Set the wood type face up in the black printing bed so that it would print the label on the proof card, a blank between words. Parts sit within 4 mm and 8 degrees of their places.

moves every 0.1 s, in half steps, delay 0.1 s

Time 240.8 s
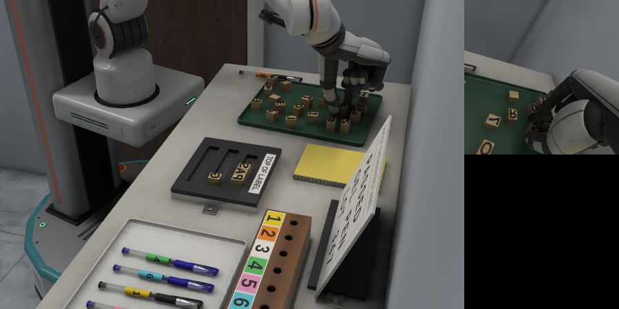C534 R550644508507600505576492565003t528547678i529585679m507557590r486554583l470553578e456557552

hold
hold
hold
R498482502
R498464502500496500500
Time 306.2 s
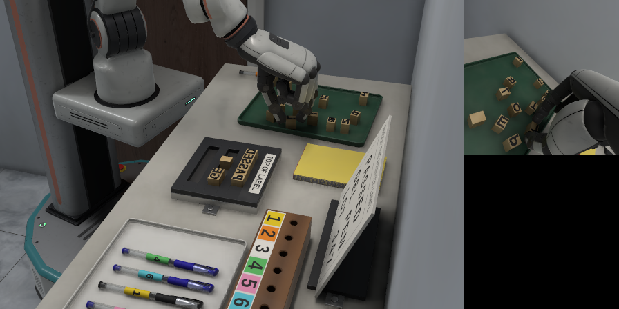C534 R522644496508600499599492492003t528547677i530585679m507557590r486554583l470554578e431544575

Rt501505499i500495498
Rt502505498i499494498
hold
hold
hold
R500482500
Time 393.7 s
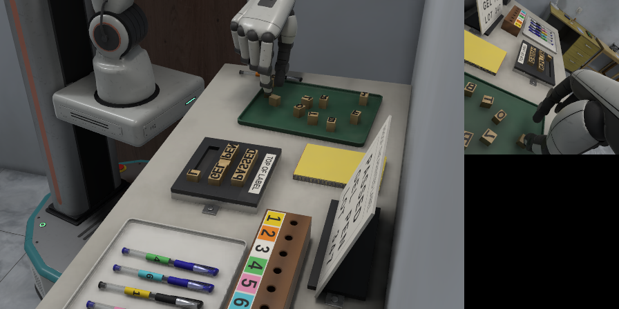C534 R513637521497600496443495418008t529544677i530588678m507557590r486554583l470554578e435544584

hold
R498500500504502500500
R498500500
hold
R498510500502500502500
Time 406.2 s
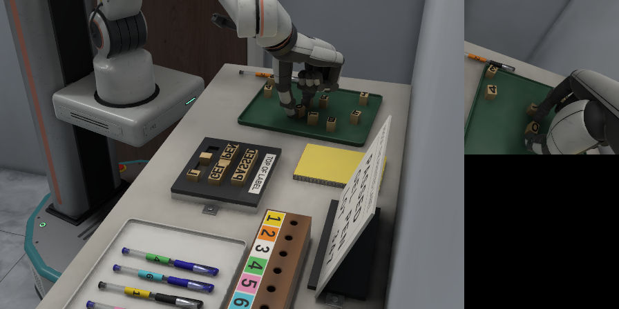C534 R529644508507600506572491569007t528544677i530587678m507557590r486554583l470554578e445551557

Rt500503500i500497500
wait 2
Rt500502499i500498500
Rt500504498i501497499
Rt501505498i501495499
hold
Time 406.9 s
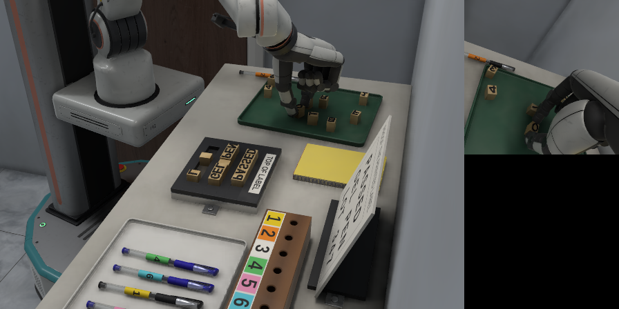C534 R529644508507600506572491569003t528547677i530585678m507557590r486554583l470554578e445551557

Rt501505499i499494499
Rt502505499
hold
hold
R498484500
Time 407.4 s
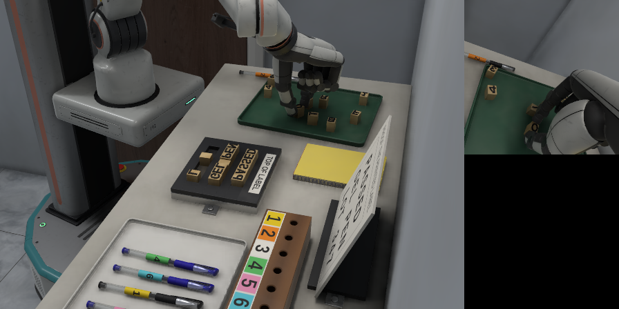C534 R529644508507600506572491569003t530547677i530584679m507557590r486554583l470554578e445551557

R498466498
R491448491500506500500
R480442480500514500500
R457450459500524500500
R438464437500534500500
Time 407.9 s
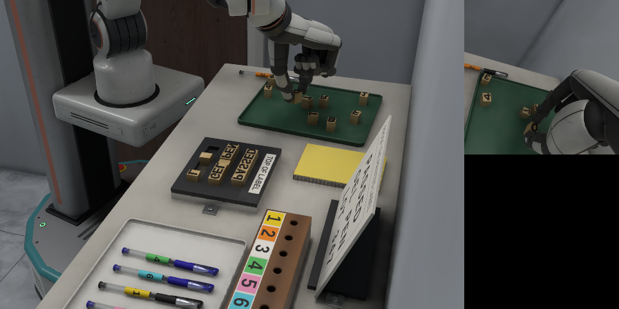C534 R526633504507600505577491563003t530547677i530584679m507557590r486554583l470554578e443550559

R427478424500542500500
R424488420500546500500
R424496420498550500500
R424500420498550500500
R424500420498552500500
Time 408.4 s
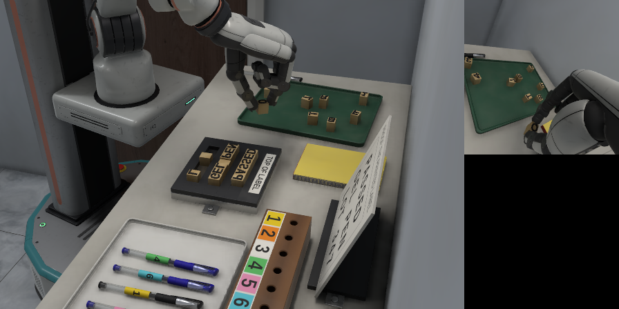C534 R506629483509600503596491526003t530547677i530584679m507557590r486554583l470554578e434547562

R424500420498552500500
R427502422496548500500
R427504424496544500500
R433508429496538502500
R443516440496530502500
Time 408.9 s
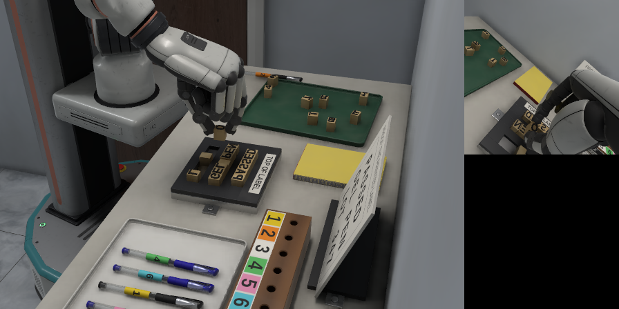C534 R486630461510599499598490482003t530547677i530584679m507557590r486554583l470554578e428547562

R461526456496522500500
R477532472496514500500
R488532487498508502500
R496526498
R500514502
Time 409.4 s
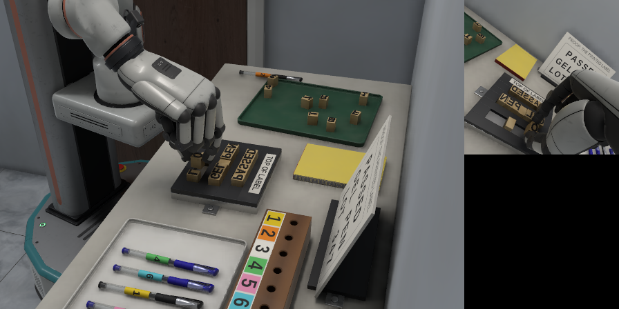C534 R478637452509600497594490467003t530547677i530584679m507557590r486554583l470554578e426548559

hold
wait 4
R500498502
hold
hold
R500502500498492498500
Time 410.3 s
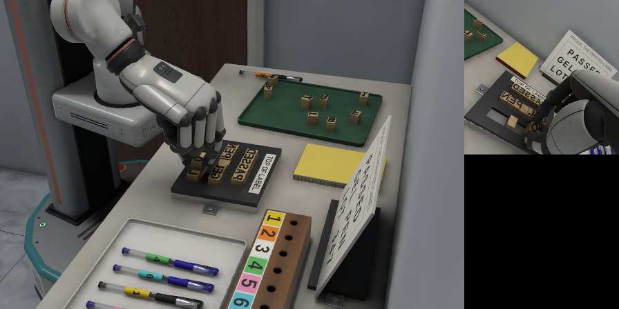C534 R478638452509600496594491467003t530547677i530584679m507557590r486554583l470554578e426548559

R498504496498484498500
R498504496498488500500
R500502498
R502502502
hold
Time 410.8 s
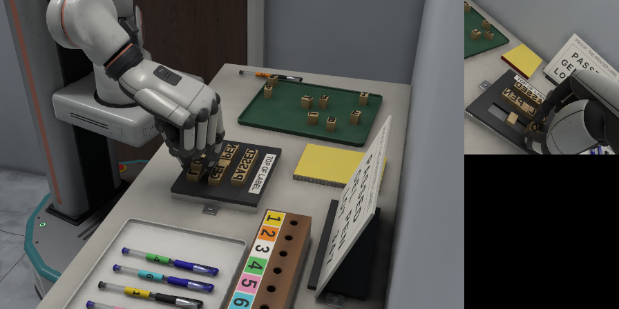C534 R478639451509599495596490474003t530547677i530584679m507557590r486554583l470554578e427549556

R498504500499500494500
R496504500497500490500
R496502500
R498500500t497502500i500501499
Rt495503500i500504499
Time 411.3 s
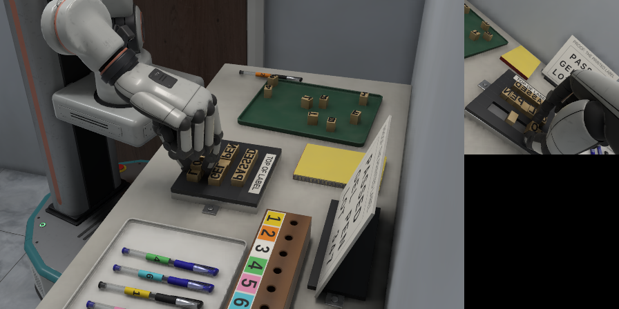C534 R478640451513599494596485475003t530547677i530584679m507557590r486554583l470554578e426549556

Rt494504500
Rt497504500
Rt501503499i500498500
Ri499494500
hold
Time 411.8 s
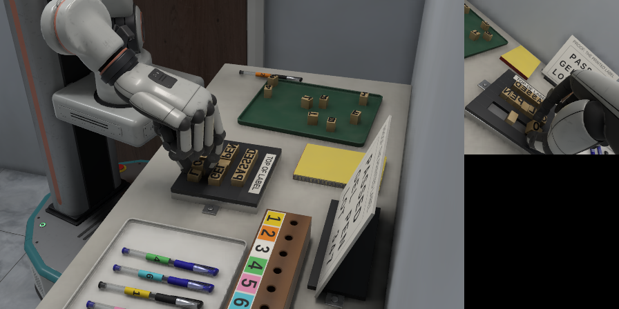C534 R478640451513599494596485475002t526549677i530587678m507557590r486554583l470554578e426549556

Rt502501499i500494500
Ri500493499
R500496502t502503498i501493498
R500492504t502505499
R500490504t503507499i501499499
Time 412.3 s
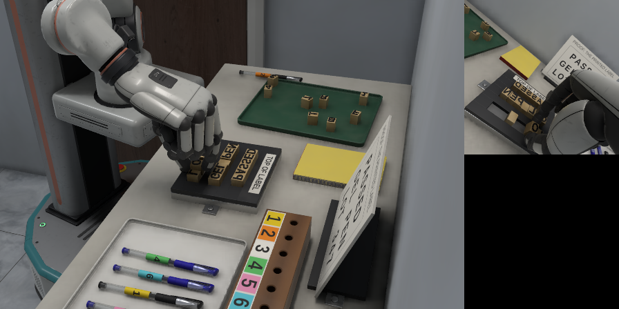C534 R478640451513599494596485475003t528545677i530583678m507557590r486554583l470554578e426549556

R500490504t503509499i500501499
R500492504
hold
hold
hold
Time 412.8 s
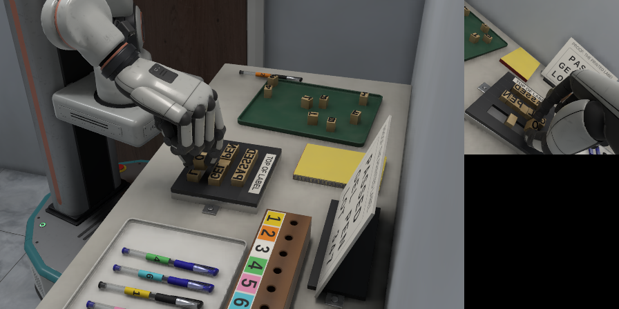C534 R478638451513599494596485475001t530550677i531587678m507557590r486554583l470554578e426548557

R498498502496502502500
R498498504493504507500
R499496508491504509500
R499498508489504511500
R499498506491504509500
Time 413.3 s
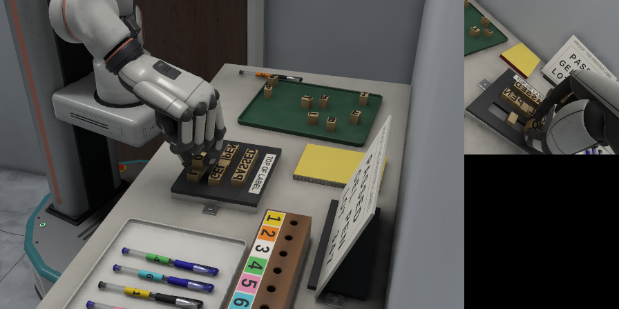C534 R477638452508599488596489473001t530550677i531588678m507557590r486554583l470554578e426547560

R498502504494502505500
R498502502496500502500
hold
hold
R500500500
R500504498500500498500
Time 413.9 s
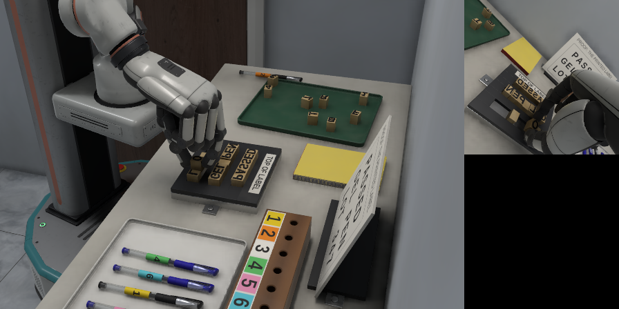C534 R477639452504599484596492472001t530550677i531588678m507557590r486554583l470554578e426546564

R500504498
R498504500
R498502500
R500502500
R498502500498500496500
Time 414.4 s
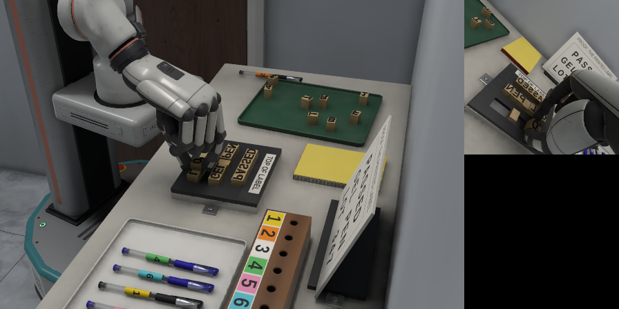C534 R477640452505599484596491472001t530550677i531588678m507557590r486554583l470554578e426546563

R496502500497500492500
hold
hold
hold
hold
hold
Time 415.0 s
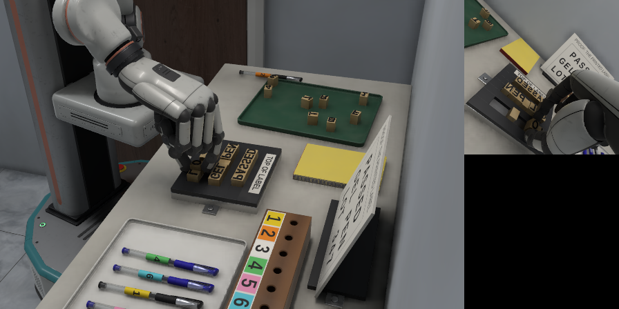C534 R477640451508598483595487472001t530550677i531588678m507557590r486554583l470554578e426546563

R500500504
hold
R500500502
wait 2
Rt502493500i500499500
Rt503490499i500499500
Rt503488499i500499500
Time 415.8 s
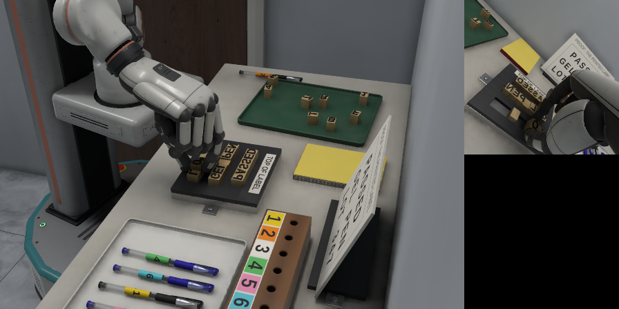C534 R477640451508598483595487472002t530549677i531588678m507557590r486554583l470554578e426546563

Rt502490500i500501500
Rt500499501i500501500
Rt498506501
Rt497508501
Rt497505500i499501499
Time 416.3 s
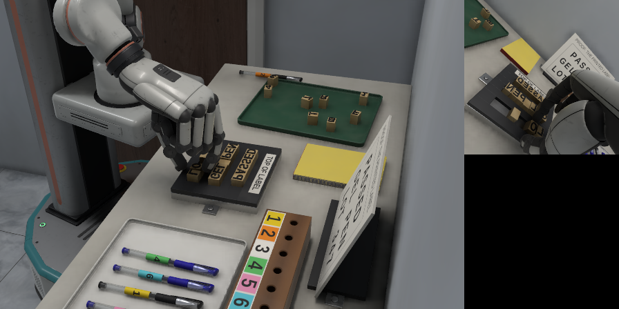C534 R477641451508598483595487472011t533540677i531588678m507557590r486554583l470554578e426546563

Rt497504500i499501500
Rt496506499
Rt495508499
Rt496509498
Rt498509498
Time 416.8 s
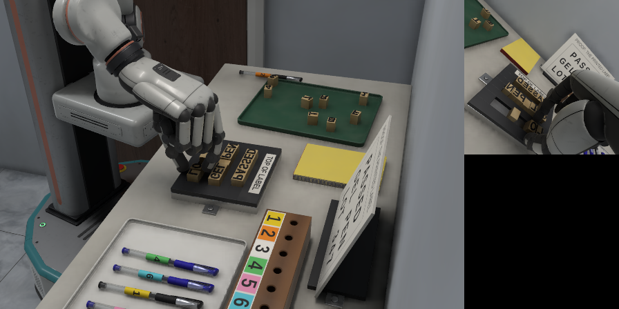C534 R477640452508598483595487472007t528545677i530589678m507557590r486554583l470554578e426546563

Rt501507498
Rt505498500i500500499
R500496502t504493501
R500492502t503489501
R500478502t501493501
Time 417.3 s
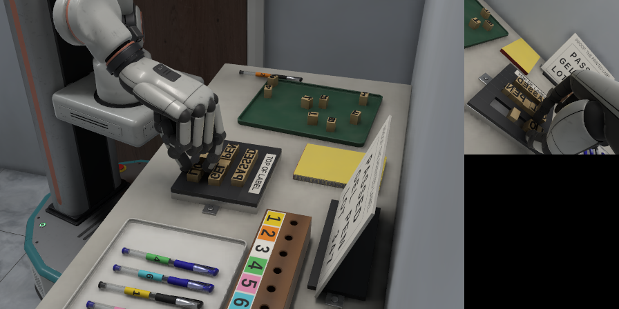C534 R477640451508598483595487472004t529548676i530589678m507557590r486554583l470554578e426546563

R502466504500504500500t500499500
R516464516502518500500t499503500
R534468532502534500500t499504500
R543480541502542502500
R545488543502542502500
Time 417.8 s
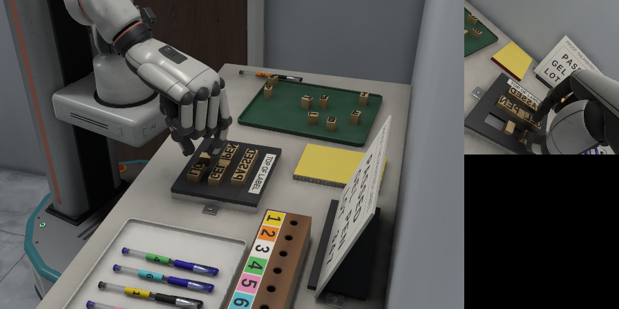C534 R480633455506598484591488460008t529544677i530589678m507557590r486554583l470554578e426544572

R545492541500536502500
R543494537500530500500
R540496536500528500500
R538498536502526500500
R538496536502524500500
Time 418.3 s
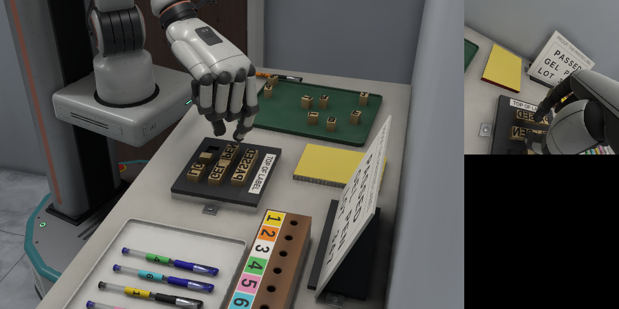C534 R492632465499599484572490432006t529546677i530589678m507557590r486554583l470554578e424543585

R536498534502524500500
R536498534502524500500
R536500532502526500500
R536498530502528500500
R534498530502534498500
